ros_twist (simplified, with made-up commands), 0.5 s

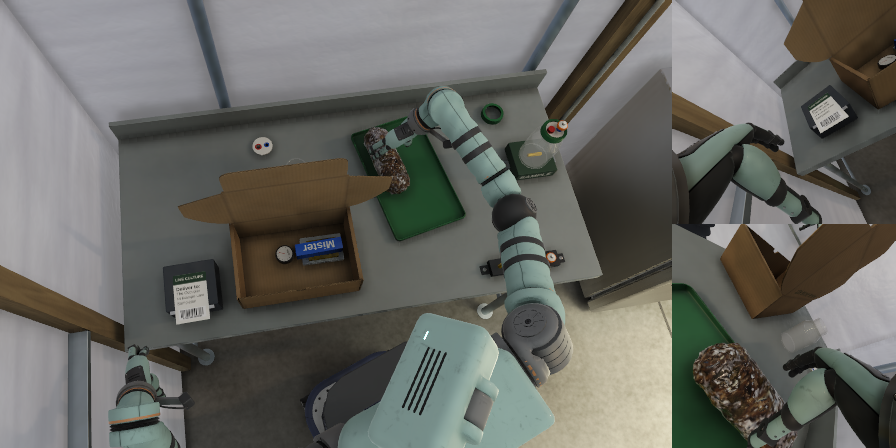R 611 -295 100, 17 -2 -99, 13 99 0, 81, tips 13 -7 104, 18 87 105, 3 86 106. L 359 413 200, 0 0 -100, -100 0 0, 81, tips 13 10 103, 18 -89 104, 3 -89 105. Base. Camera 135 169 1283, 29 -19 -94, -47 -88 4

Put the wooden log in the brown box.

right_twist: {linear: {x: -0.001, y: 0.000, z: -0.073}, angular: {x: 0.00, y: 0.00, z: -0.02}}
right_gripper: {position: 0.081}
right_thumb: {thumb_x: 0.000, thumb_y: 0.000, thumb_z: 0.000}
right_index: {index_x: 0.000, index_y: 0.000, index_z: 0.000}
right_middle: {middle_x: 0.000, middle_y: 0.000, middle_z: 0.000}
left_twist: {linear: {x: 0.000, y: 0.000, z: 0.000}, angular: {x: 0.00, y: 0.00, z: 0.00}}
left_gripper: {position: 0.081}
left_thumb: {thumb_x: 0.000, thumb_y: 0.000, thumb_z: 0.000}
left_index: {index_x: 0.000, index_y: 0.000, index_z: 0.000}
left_middle: {middle_x: 0.000, middle_y: 0.000, middle_z: 0.000}
cmd_vel: {linear: {x: 0.000, y: 0.000}, angular: {z: 0.000}}
